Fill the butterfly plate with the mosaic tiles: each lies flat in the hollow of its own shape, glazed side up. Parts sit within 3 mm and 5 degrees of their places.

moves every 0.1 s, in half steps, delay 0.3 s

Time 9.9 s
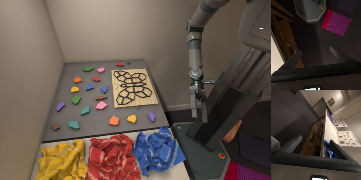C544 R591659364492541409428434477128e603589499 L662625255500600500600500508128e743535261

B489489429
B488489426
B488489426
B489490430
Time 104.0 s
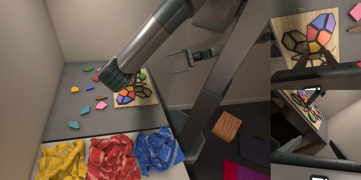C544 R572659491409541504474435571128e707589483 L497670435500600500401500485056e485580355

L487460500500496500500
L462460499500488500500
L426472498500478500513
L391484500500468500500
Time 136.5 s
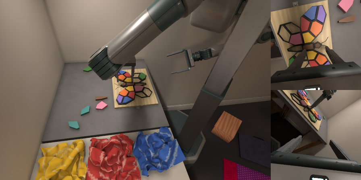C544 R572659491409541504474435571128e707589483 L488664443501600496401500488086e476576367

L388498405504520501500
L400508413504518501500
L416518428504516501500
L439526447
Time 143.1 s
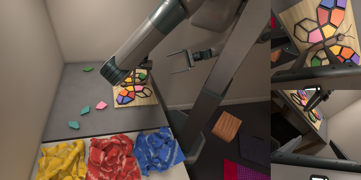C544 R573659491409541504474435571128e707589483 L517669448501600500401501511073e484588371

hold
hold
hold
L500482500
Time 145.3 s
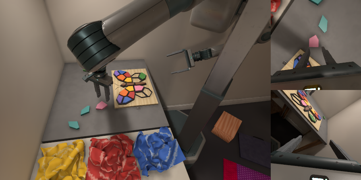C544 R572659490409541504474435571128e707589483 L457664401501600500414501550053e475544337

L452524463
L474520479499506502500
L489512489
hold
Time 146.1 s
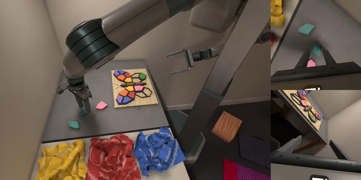C544 R572659491409541504474435571128e707589483 L436669385500600500422500562053e475544337

hold
L503498503
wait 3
L502506501
L504516501
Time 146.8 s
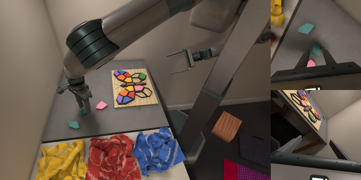C544 R572659491409541504474435571128e707589483 L436669386500600500422500562053e475544338

L504520501
L503516499
L501508498500500500500
L503502499
hold
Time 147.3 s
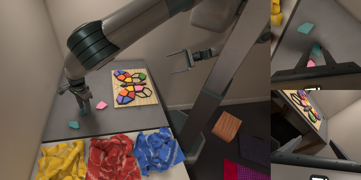C544 R572659491409541504474435571128e707589483 L436671386500600500422500563053e475546338

L504498501500500500481
hold
L502498501
hold
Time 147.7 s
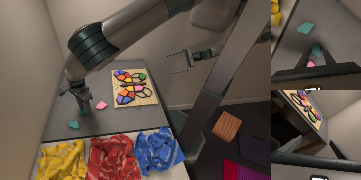C544 R572659491409541504474435571128e707589483 L436673386500600500422500562053e475546339

L502498501500500500493
hold
L502498501500500500504
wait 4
L502476501
L506454502500498500500
L528436511500484500500
L559434524500466500500
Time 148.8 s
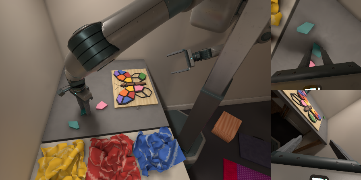C544 R572659491409541504474435571128e707589483 L436673386500600500422500562040e475546339

L598450541500444500500
L625470553500428500500e523500472
L644488560500418500500e527524478
L651494563501414498500e526538486
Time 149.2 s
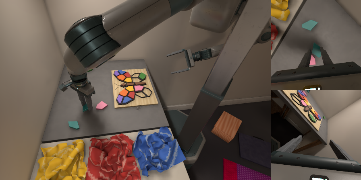C544 R572659491409541504474435571128e707589483 L441664388500600500416500554040e476541335

L653496564501410498500
L655496565501408498500
L658498568500406500500
L660498569500406500500
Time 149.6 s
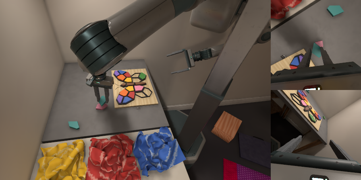C544 R572658491409541504474435571128e707589483 L463662397500600500401500513040e479543332

L660498569500406500500
L658498568500406500500
L646498561500414500500
L625500553500426500500
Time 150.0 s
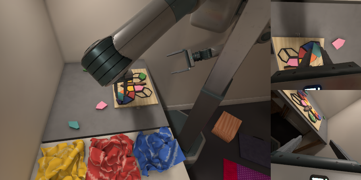C544 R572659491409541504474435571128e707589483 L489661408500600500407500462040e483553333

L594508540500444500500
L566516529500460500500
L540518519501476498500
L522516510
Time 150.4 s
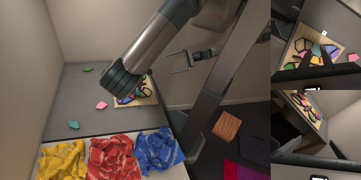C544 R572659491409541504474435571128e707589483 L511662417500600500434500425040e491571338

L509510504
L506506502502498501500
hold
L502500501
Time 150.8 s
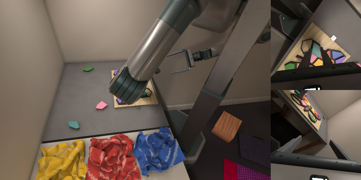C544 R572659491409541504474435571128e707589483 L518664420501600500445500416040e496579340

hold
hold
hold
hold
L500500500
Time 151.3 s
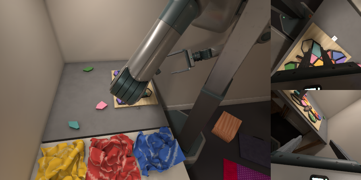C544 R572659491409541504474435571128e707589483 L518665420500600501446501416040e497579340

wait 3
L497510501498498499500
L497520501
L497526501e500508506
L499524502e500506504
Le501504503
L502508501
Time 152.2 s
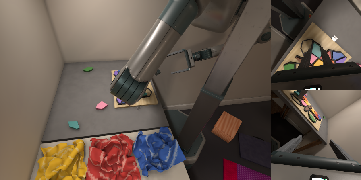C544 R572659491409541504474435571128e707589483 L518667420501600500446500416040e497580341

hold
hold
L502502501500500500510
L502502501500500500505
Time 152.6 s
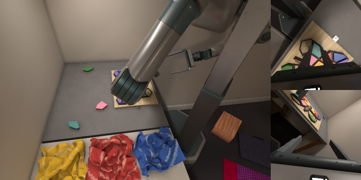C544 R572658491409541504474435571128e707589483 L517670420501600500446500416040e497581341

L500498500
L502482501
L498464499
L479458488500502500500
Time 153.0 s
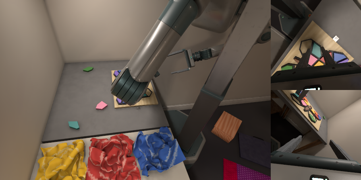C544 R572659491409541504474435571128e707589483 L517670420500600500446500416049e497581341

L457466473500506500512
L426480453500512500500
L402490437500516500500
L386496427500520500500
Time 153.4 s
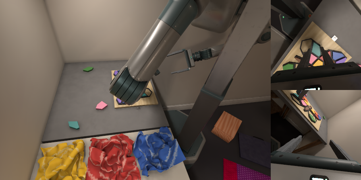C544 R572659491409541504474435571128e707589483 L517666420501600500446500416045e496579340

L381496423500520500500
L379496423502520501500
L379496423502520501500
L379498425499520502500
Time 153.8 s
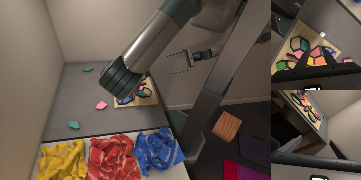C544 R572659491409541504474435571128e707589483 L503664411501600500440500420057e490565334

L379498425499520502500
L379498425499520502500
L379496423500522500500
L379496423500522500500
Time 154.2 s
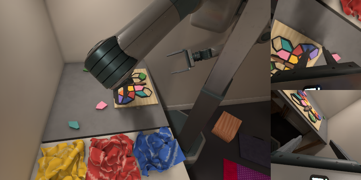C544 R572659490409541504474435571128e707589483 L484664399501600500431501428057e486549328

L381498423499522502500
L379498425499520502500
L379498425501520503500
L379496423499520502500
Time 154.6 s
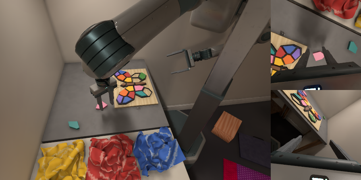C544 R572659490409541504474435571128e707589483 L464664386501600500423501436057e484540326

L381498423499520502500
L396508431499520502500
L412518444499516502500
L438524462499512502500
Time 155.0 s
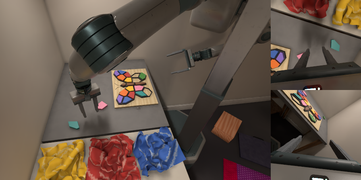C544 R572659490409541504474435571128e707589483 L444664374501600500416501445057e483538327

L459526474499508502500
L478520485
L490512492
hold
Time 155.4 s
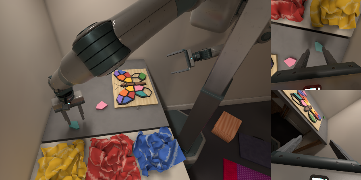C544 R572659490409541504474435571128e707589483 L429666364501600500411501454057e482542329

hold
hold
L502498501
hold
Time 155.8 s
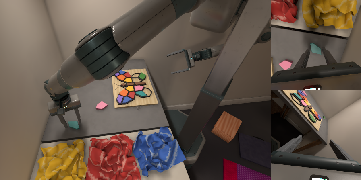C544 R572659491409541504474435571128e707589483 L426669362501600500411501455057e481546331

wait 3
L504506501e496502505
L504516500
L504520500500498500500
L502516501
hold
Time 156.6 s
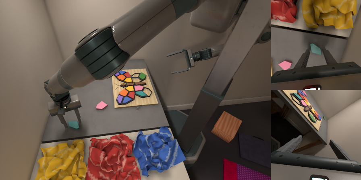C544 R572659490409541504474435571128e707589483 L426670362500600500411500455057e481546331

L502502501
hold
L502498501500500500481
hold
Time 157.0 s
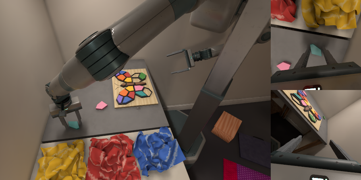C544 R572659490409541504474435571128e707589483 L426673362500600500411501455057e481548332

hold
hold
hold
L502498501500500500493
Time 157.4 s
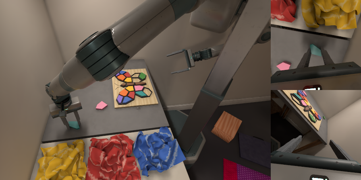C544 R572659491409541504474435571128e707589483 L426673362501600500411501455044e481548332

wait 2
L502476501
L505456504500502500500
L518436522499512502500
L538434546500524500500
L562450579500540500500
L583470604501554498500
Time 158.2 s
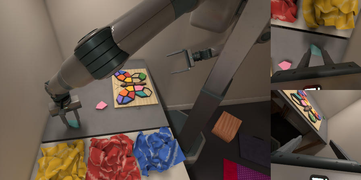C544 R572659490409541504474435571128e707589483 L426669362500600500411500455044e481546331

L594486621501562498500
L598494626500566500500
L601496630500566500500
L601498630500566500500
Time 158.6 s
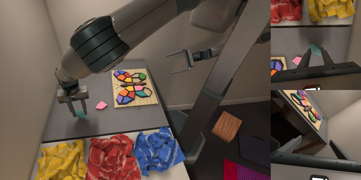C544 R572659491409541504474435571128e707589483 L436662374500600500403500476044e481539329

L601496630503566499500
L601496630503566499500
L601496630500566500500
L601498630500566500500e484574565
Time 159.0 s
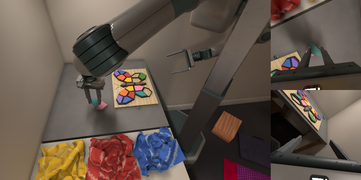C544 R572659491409541504474435571128e707589483 L452662395500600499401500513044e480544332

L601498630500566500500
L599496629500566500500
L601496630501566498500
L601496630500566500500
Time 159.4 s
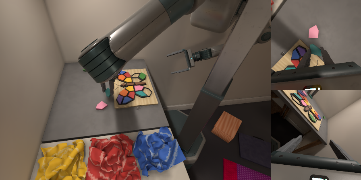C544 R572659491409541504474435571128e707589483 L468662416500600500412500548044e479556339

L602498628500568500500
L601498630502568501500
L602496628502566501500
L600496627502564501500
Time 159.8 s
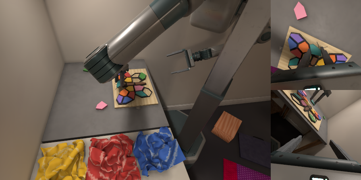C544 R572659491409541504474435571128e707589483 L483661436500600500436500577044e476569354

L587498614500558500500
L575502596500550500500
L555510570500536500500
L540516547503526499500
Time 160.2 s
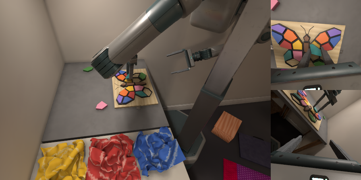C544 R572659491409541504474435571128e707589483 L499661457500600500468500595044e476581374

L524518526
L515514512501508498500
L505508504
hold
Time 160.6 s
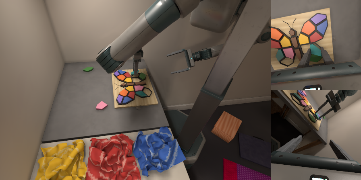C544 R572659491409541504474435571128e707589483 L508663468500600500488500599044e477587389

L502500501
hold
hold
hold
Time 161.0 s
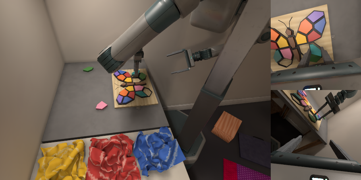C544 R572659491409541504474435571128e707589483 L509665470501600500491500600044e478588391

hold
hold
L501498496
L501498496499500502500
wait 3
L503510499
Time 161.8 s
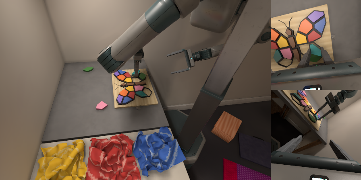C544 R572659491409541504474435571128e707589483 L509665469501600500491500600044e478588391

L501520498
L501528498
L501524498
L501516498502500501500
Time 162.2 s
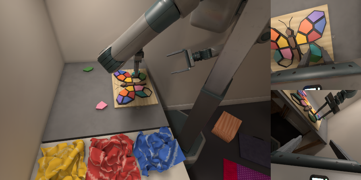C544 R572659491409541504474435571128e707589483 L509666469500600500491500600044e478588391

hold
L501502498
hold
hold
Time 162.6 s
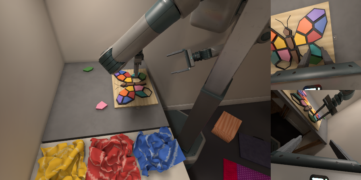C544 R572659491409541504474435571128e707589483 L509670469500600500491500600044e479589391

hold
L503500499500500500510
L503500499500500500505
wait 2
L500496500
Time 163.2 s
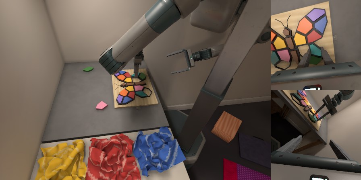C544 R572659491409541504474435571128e707589483 L509670469500600500491500600051e479589391

L500480500
L499462497
L487458478500502500500
L470466455500504500524
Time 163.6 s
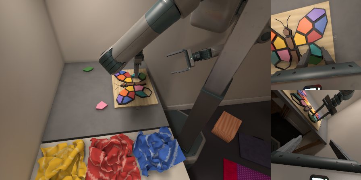C544 R572659491409541504474435571128e707589483 L509670469500600500491500600049e479589391

L448480423500506500500
L431490399500508500500
L420496384500510500500
L415498378500510500500
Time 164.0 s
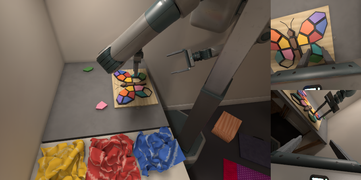C544 R572659491409541504474435571128e707589483 L507664467500600500491500600057e477586388

L415498378500510500500
L415498378500510500500
L413498378500510500500
L413498378500510500500
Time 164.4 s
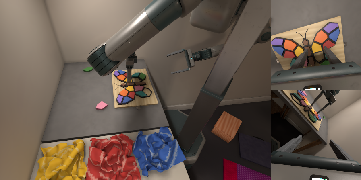C544 R572659491409541504474435571128e707589483 L495664450500600500496500600073e473576371

L413498378500510500500
L415498378500510500500
L415498378500510500500
L417500379499510502500
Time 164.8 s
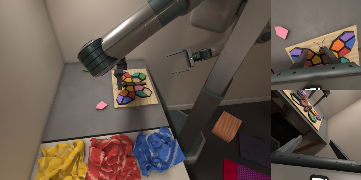C544 R572659491409541504474435571128e707589483 L481664430501600500502500600073e473562353

L426508391499508502500
L436518408499508502500
L454524436
L467524456
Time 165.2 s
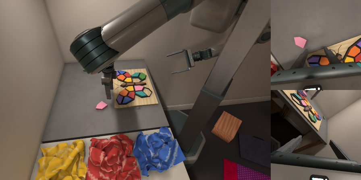C544 R572659491409541504474435571128e707589483 L467664411501600500508500600073e474549341

L485518477
L493512489
hold
hold
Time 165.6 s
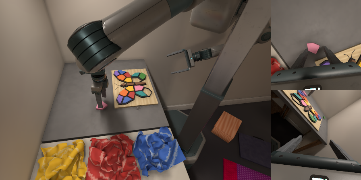C544 R572659490409541504474435571128e707589483 L458667398500600500511500599073e476545336

hold
hold
hold
hold
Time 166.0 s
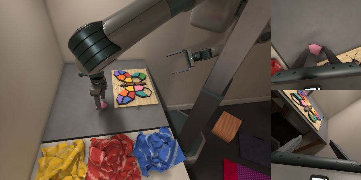C544 R572659491409541504474435571128e707589483 L457669397500600500511500599073e476545336

L501498503
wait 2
L501506503
L501514503
L501516503
L500512500
L500506500
